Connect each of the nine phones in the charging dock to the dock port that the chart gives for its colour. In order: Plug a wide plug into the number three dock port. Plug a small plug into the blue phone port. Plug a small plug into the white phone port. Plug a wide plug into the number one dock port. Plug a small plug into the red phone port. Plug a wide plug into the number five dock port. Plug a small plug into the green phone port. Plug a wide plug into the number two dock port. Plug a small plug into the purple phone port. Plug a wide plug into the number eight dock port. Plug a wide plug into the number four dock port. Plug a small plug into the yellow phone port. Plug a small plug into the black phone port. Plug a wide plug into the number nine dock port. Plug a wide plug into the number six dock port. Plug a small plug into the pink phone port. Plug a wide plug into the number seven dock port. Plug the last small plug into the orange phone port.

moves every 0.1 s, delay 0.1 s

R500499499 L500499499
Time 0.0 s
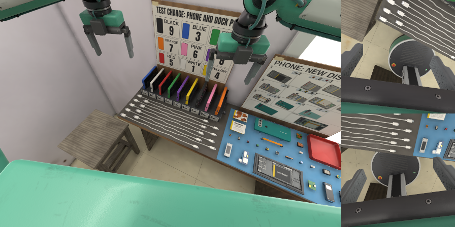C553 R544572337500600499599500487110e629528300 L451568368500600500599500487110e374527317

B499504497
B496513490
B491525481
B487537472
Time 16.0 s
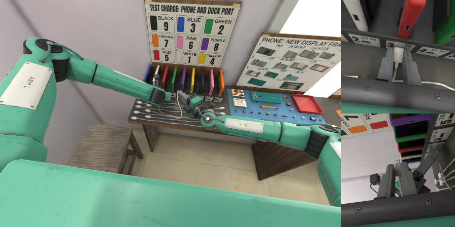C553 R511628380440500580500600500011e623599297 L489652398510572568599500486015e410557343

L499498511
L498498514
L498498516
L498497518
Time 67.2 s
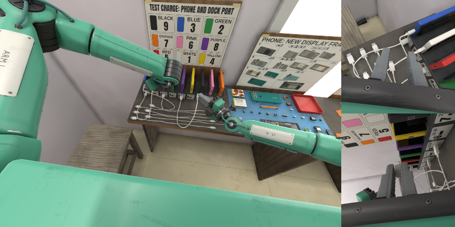C553 R535629376439501579500600499011e639594281 L472615381449571548568500573028e419532342

R453502514
R443502517e458511538
R439503518e453510539
R442504517e452510534
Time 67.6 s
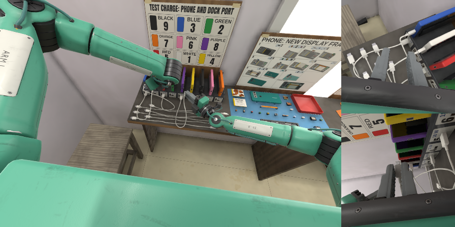C553 R516630381439500579500600500011e626599293 L472615381449571548568499573028e419532342

R448505517
R458506516
R472510515
R484512513
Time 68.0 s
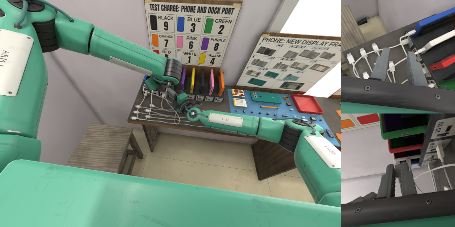C553 R494632389439500579500600500011e607603305 L472615381449571548568499573028e419532342

R493509510
R498505505
R499502501
hold
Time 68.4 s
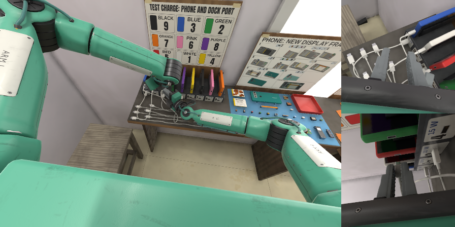C553 R489637394439501579500600500011e600606307 L472615381449571548568499573028e419532342

hold
hold
hold
R501499499 L501499499
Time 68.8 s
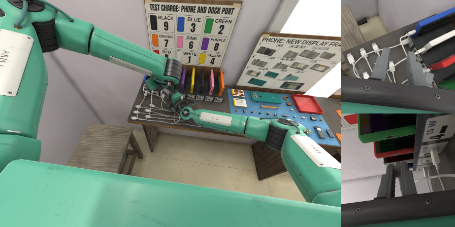C553 R489637394439501579500600499011e599606307 L472615381449571548568499573028e419532342

R502499499 L502499499
hold
R501498499
hold
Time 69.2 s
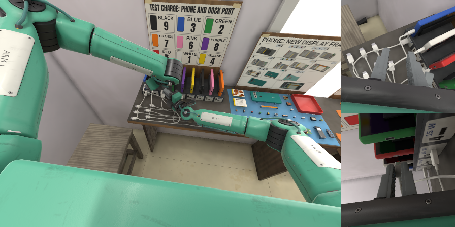C553 R490637394439501579500600500011e600606307 L473615381449571548568499573028e420532342

hold
hold
hold
R500499500
R500499502500501500500
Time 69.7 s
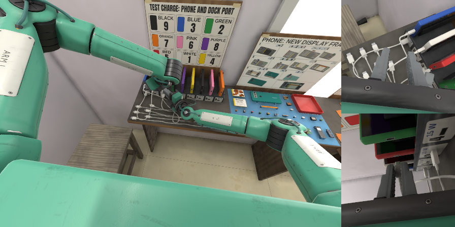C553 R490637394439501579500600499011e600606307 L473615381449571548568499573028e420532342

R500499503
R500499504501501500500
R500499504
R501499503
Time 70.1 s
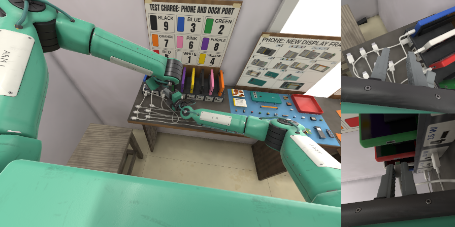C553 R490637396440500580500600500011e599606307 L473615381449571548568499573028e420532342

R501499502
R502499503
R502499504
R503498505
